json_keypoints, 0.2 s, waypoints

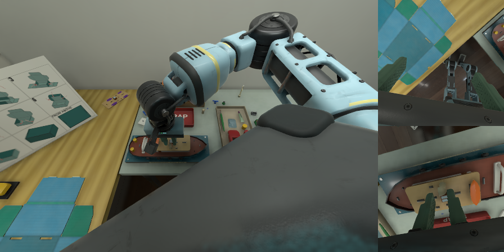R 392 -100 109, 2 -5 -100, 55 84 -3, 21. L 399 297 402, 0 0 -100, 0 -100 0, 110. Base. Head -32 54. Camera 168 -39 518, 49 -31 -81, -54 -84 0
{"right": {"points": [389.3, -94.0, 229.2, 380.9, -116.7, 109.9, 403.3, -82.4, 108.8]}, "left": {"points": [398.7, 297.6, 522.2, 398.9, 232.4, 402.3, 399.0, 362.4, 402.1]}, "base": [0.0, 0.0, 0.000], "head": [-0.566, 0.950]}

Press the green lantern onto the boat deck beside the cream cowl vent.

{"right": {"points": [416.5, -188.3, 250.8, 409.6, -210.3, 131.2, 427.9, -173.6, 130.4]}, "left": {"points": [398.9, 297.1, 522.2, 398.9, 232.1, 402.2, 398.9, 362.1, 402.2]}, "base": [-0.2, 0.0, 0.000], "head": [-0.557, 0.946]}
